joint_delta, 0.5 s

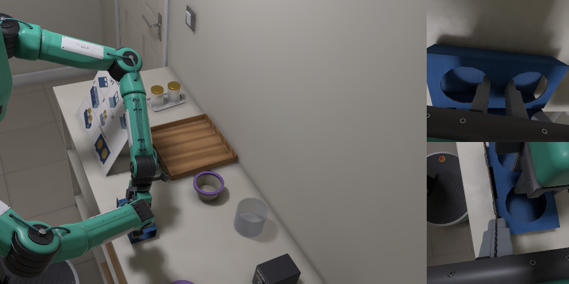R joints 69 16 -107 73 -76 54 -76, 546 11 62, -25 34 -90, 82 57 -2, 1. L joints 68 28 -109 85 81 -51 -87, 543 94 37, -6 -22 -97, 56 -82 15, 21. Torso joints 870. Base. Camera 844 -870 1318, -5 74 -67, 98 16 10

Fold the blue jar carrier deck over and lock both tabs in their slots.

R501500500501496495501499 L494499506493525493474480 B500500500
